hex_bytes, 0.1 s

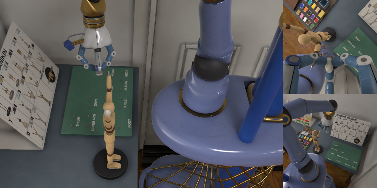R -95 782 780, 5 96 -26, -21 27 94, 11, tips 0 -15 132, 11 6 131, -12 7 131. Base. Camera 1160, 3 75 66, 100 -5 0

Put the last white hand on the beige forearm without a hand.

7BE7DD78E8168098C3FFF800800800800800800800800800800800800
